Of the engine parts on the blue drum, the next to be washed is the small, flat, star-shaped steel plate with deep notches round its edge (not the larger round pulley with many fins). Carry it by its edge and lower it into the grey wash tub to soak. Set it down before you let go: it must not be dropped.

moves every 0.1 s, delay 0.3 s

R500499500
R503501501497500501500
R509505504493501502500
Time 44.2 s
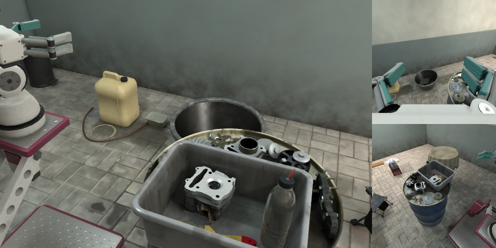C536 R428569434566507575575509434120e314550433

R518512508487502504500
R526518512481502506500
R533523516476503508500
R539527518471503509500
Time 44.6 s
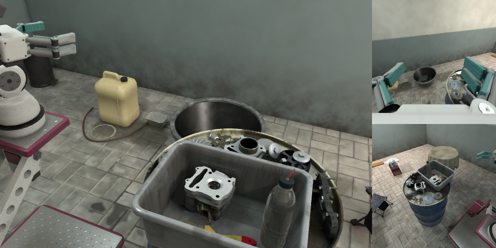C536 R432572436566517573574504432120e318546436

R542530520469502510500
R543531520470502510500
R543531519471501510500
R544531520472500510500
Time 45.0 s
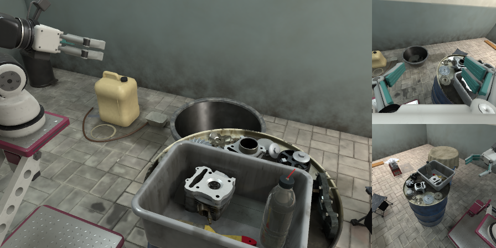C536 R446582442564548560572488432120e329536445

R544531520474499509500
R543532519476499508500
R542531519478499507500e562503560
R543531520480498507500e561511555
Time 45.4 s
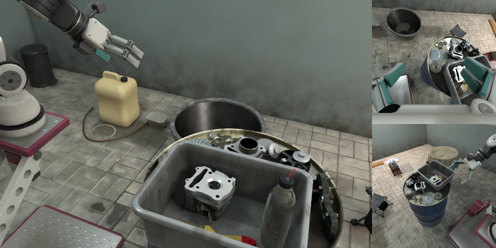C536 R468598452553580529576471442120e360524471

R544533520483496507500e561518550
R543534520486496506500
R543535521490495504500
R544535522494494503500
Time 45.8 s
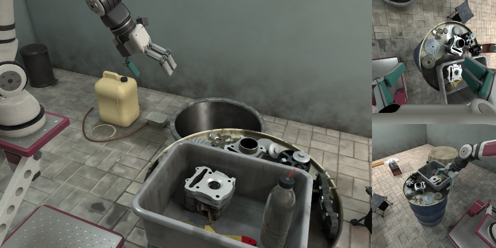C536 R487613461542591506582465455120e388528496

R543536520496494502500
R542538520498494502500
R539539518499494504500
R536541516500494505500
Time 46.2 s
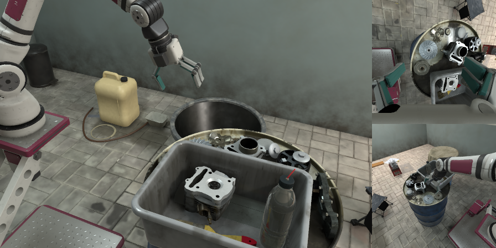C536 R504627469536593499587466465120e405538506

R533540514500495506500
R527536510500496507500
R522536508500497508500
R520537506500497509500
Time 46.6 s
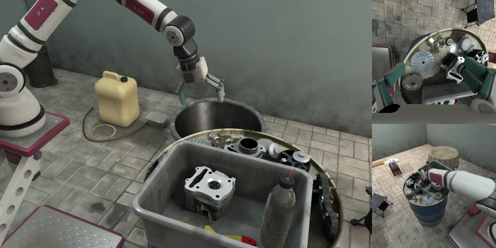C536 R520645476529596500593472474120e425554510

R517536505500498510500
R514536502500498511500
R510531501500499510500
R506523500500499508500
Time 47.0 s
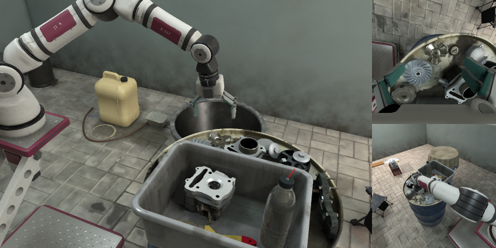C536 R530662480515599500597486479120e440573509

R502512500500500504500
R500503500500500501500
R499498500
hold
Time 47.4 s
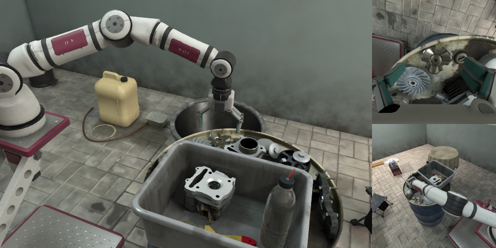C536 R535676480500600499598500481120e451594502

hold
hold
hold
R499497499
R498496499
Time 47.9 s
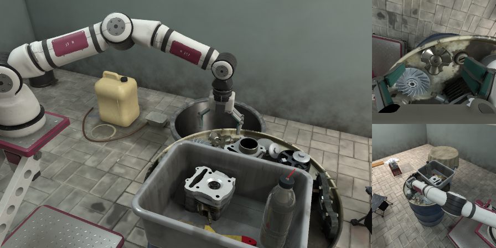C536 R535676480500600500598500481120e452594501

hold
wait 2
R500499500500500500470
R500500499500499499500
R500502498500499498500
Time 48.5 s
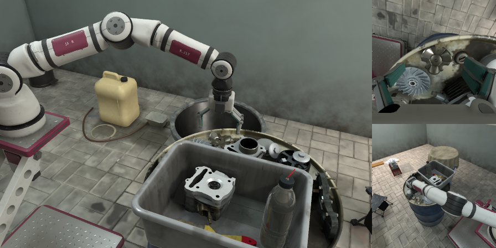C536 R534675480500600500598500481120e451593502

R500503498500499497500
R501503498
R500502499500499498500
R500503499
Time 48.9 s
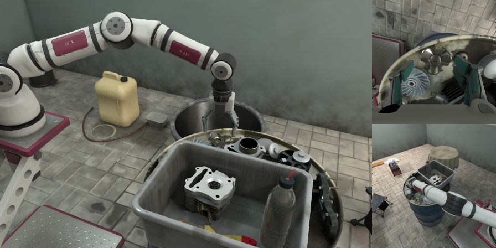C536 R535676480501600500598499482090e451593502

R499503500
R499503499
R499503499
R499504499
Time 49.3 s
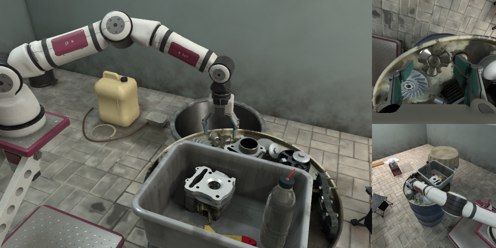C536 R535678480504600500598496483090e451593502

R499503500
R499503500
R499503500
R499503500
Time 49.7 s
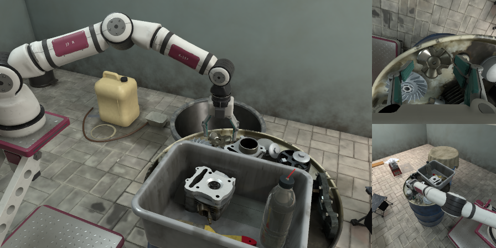C536 R535681479504600500598496483090e452594502

R499503499
R499503499
R499503500
R499503500
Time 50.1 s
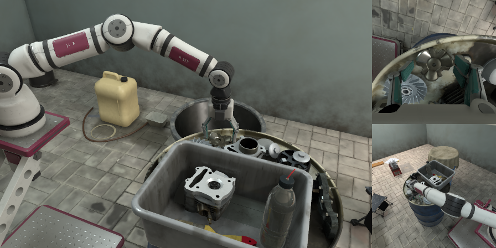C536 R536683479504600499598496483090e452595502

R498504500
R499498500
hold
hold
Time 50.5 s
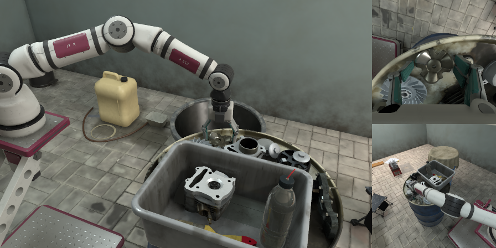C536 R536685479504600500598496483090e452596502

hold
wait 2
R498498499500500500460
R498498499500500500460
R499498500500500500460
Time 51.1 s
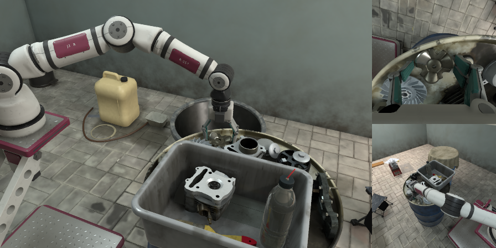C536 R536685479504600499598496483090e452596502

R500500500500500499460
R499499500500500499490
R499500500500500499490
R499500500500500500490
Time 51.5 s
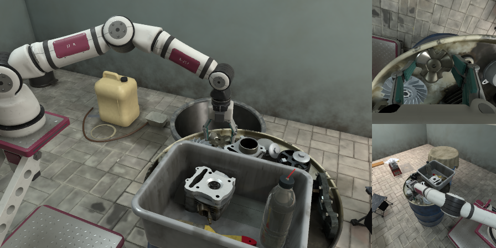C536 R535684479504600500598496483082e452596502

hold
hold
hold
hold
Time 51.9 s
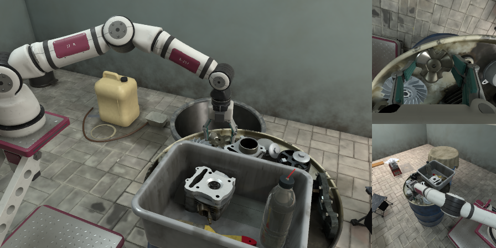C536 R535684479504600500598496483082e452596502

R499491500
R499483500500500499500
R499474499500501498500
R499469498500503498500
R500467496500506497500
R500467495500509496500
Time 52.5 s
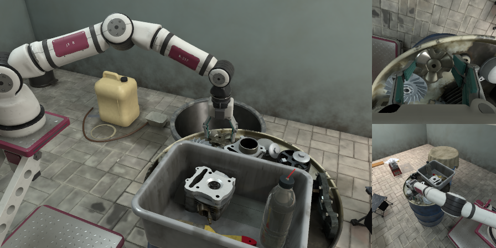C536 R535680479505600500598495483082e452594502

R500462494500512494500
R500458493500514493500
R500458489500515492500
R501461488501516492500
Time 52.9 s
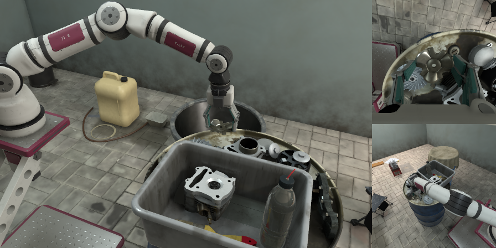C536 R536667478510600499596490472082e448586503

R501464485501517493500
R501466482502517493500
R501470479503517493500
R502473476503517494500
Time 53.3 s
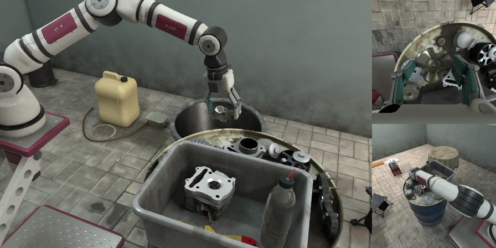C536 R536650473521598496585480451082e443575505

R502478474503517494500
R502480472503517494500
R502482470503517495500
R502485467504518495500
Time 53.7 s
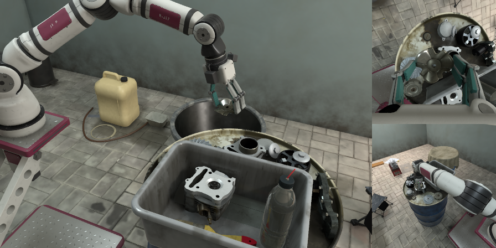C536 R538638464528596494567475430082e440569503

R503489466504517495500
R503491465504517496500e507507484
R502493463505517496500e508509483
R502495461505517496500
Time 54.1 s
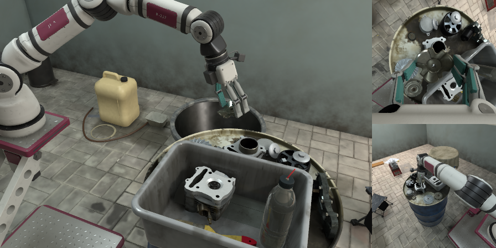C536 R539632448534593490541476412082e441568496

R503497461504517496500
R503499460504517496500
R503501460505516496500
R503501458505516497500
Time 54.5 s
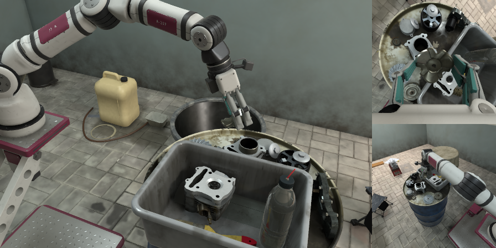C536 R540630434536592488519480404082e444572490

R503503459505516497500
R503504458505516497500
R503504462504514497500
R502503467503512497500
